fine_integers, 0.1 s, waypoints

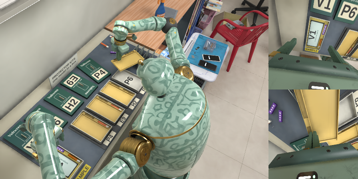R 513 -234 944, 0 0 -100, -93 37 0, 1. L 432 402 978, -1 1 -100, 0 -100 -1, 110. Base. Camera 31 617 1898, 24 -58 -78, -86 -50 11
51269,-23372,94417,-17572,25994,16,132,43200,40169,97789,-31361,-6,149,11000,0,0,0

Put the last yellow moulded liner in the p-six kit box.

49855,-23374,94383,-13540,28367,117,47,43206,40170,97787,-31359,-5,147,11000,-22,-13,0
